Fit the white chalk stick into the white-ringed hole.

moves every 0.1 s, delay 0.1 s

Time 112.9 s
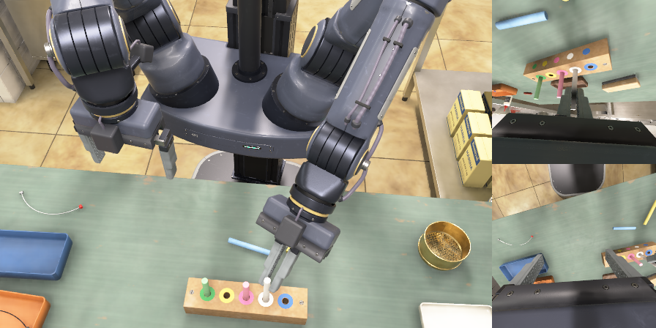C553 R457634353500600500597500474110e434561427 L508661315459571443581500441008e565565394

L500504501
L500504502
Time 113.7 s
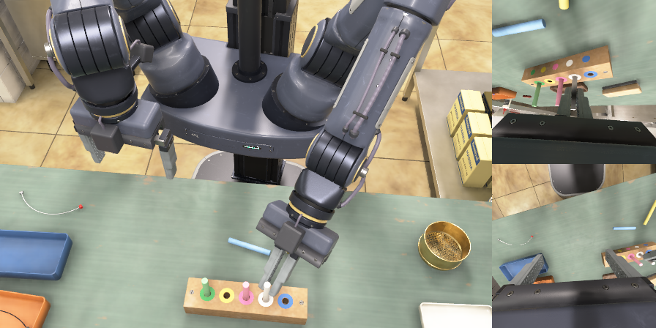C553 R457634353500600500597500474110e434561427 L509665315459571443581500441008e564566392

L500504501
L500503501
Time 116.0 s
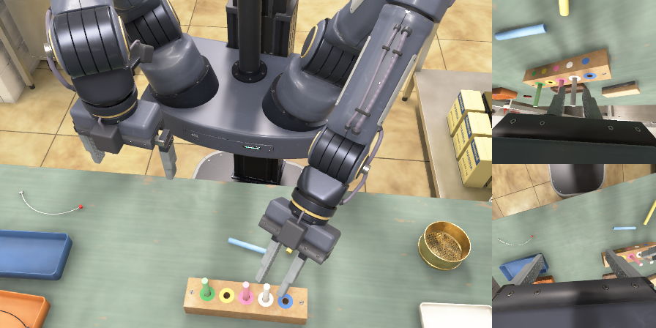C553 R457634353500600500597500474110e434561427 L510664317458571443581500441029e566565394

L515461521
L514460518
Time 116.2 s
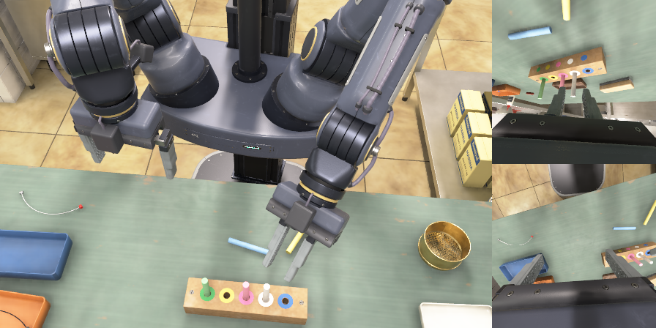C553 R457634353500600500597500474110e434561427 L513657321458571443581501441029e572564402

L509465514
L505471511
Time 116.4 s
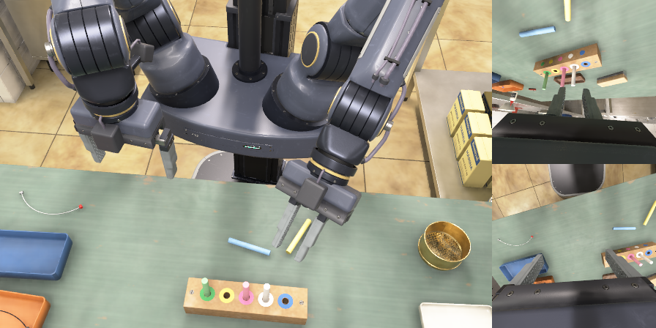C553 R457634353500600500597500474110e434561426 L516649325459571443581500442029e575562413

L502482507
hold
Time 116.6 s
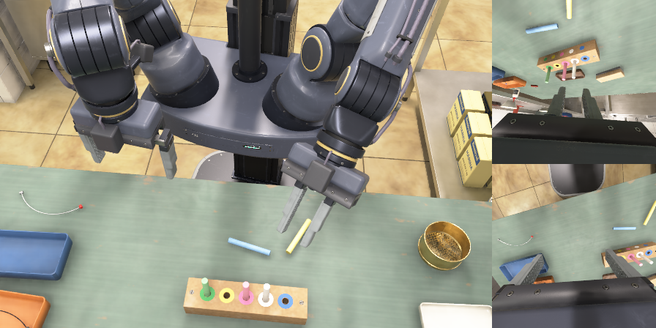C553 R457634353500600500597500474110e434561426 L518643327459571443581500441029e573560420

hold
hold
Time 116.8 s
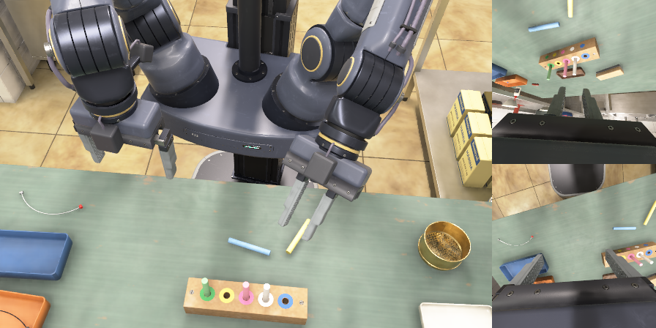C553 R457634353500600500596500474110e434561426 L518641328459571443581500441029e573560422

L500499501
hold
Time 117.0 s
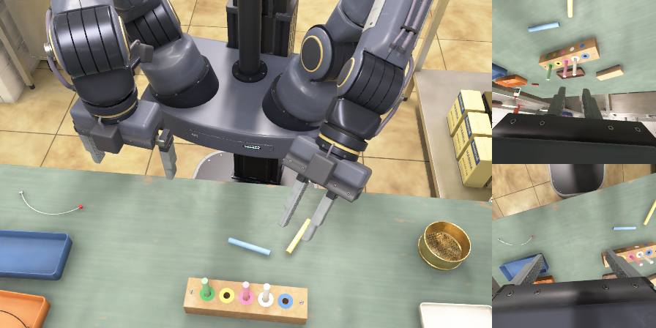C553 R457634353500600500597500474110e434561426 L518641328458571443581500441029e573560422

hold
hold
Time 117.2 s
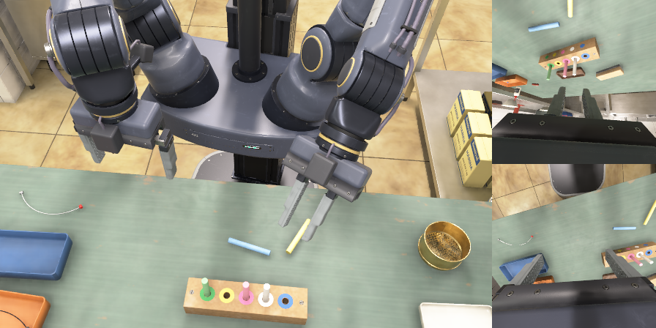C553 R457634353500600500597500474110e434561426 L518641328458571443581501441029e573560422

hold
hold
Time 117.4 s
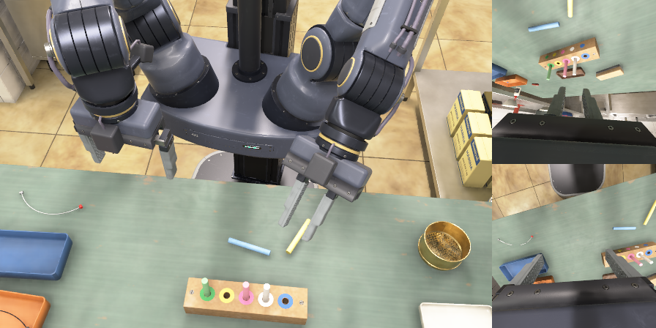C553 R457634353500600500597500474110e434561426 L518641328458571443581500441029e573560422

hold
hold
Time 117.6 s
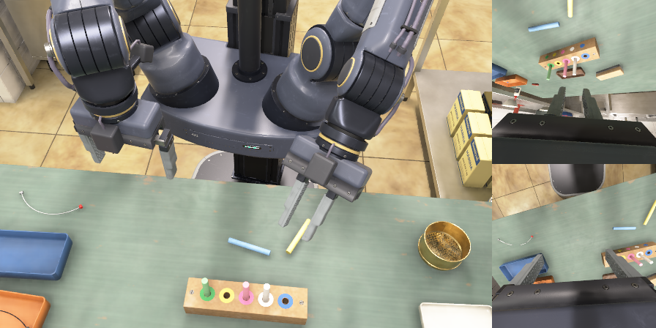C553 R457634353500600500597500474110e434561426 L518641328458571443581500441029e573560422

done
